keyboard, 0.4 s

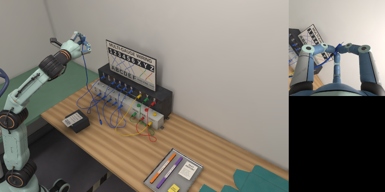R -307 521 1035, 32 3 95, 82 -51 -26, 11, tips 0 -14 132, 10 6 132, -12 7 132. Base. Camera 1186, -2 65 76, 100 3 0

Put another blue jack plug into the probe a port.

> a37 w42 i2 q2 x11 thumb 0 1 0 index 0 -1 -1 middle 1 -1 -1
